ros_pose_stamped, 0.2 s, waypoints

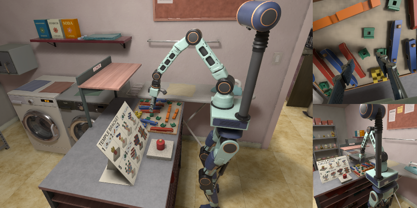R 536 -41 94, 17 0 -99, 2 100 0, 62. Base. Camera 182 1160 844, 22 -84 -50, -97 -24 -3
pose: {position: {x: 0.5356, y: -0.0408, z: 0.0941}, orientation: {x: 0.010, y: 0.996, z: -0.001, w: 0.084}}
gripper: {position: 0.0618}
base: {forward: 0.0000, left: 0.0000, turn_left: 0.000}

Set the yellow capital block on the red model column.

pose: {position: {x: 0.5985, y: -0.0247, z: 0.0891}, orientation: {x: 0.018, y: 0.992, z: 0.000, w: 0.124}}
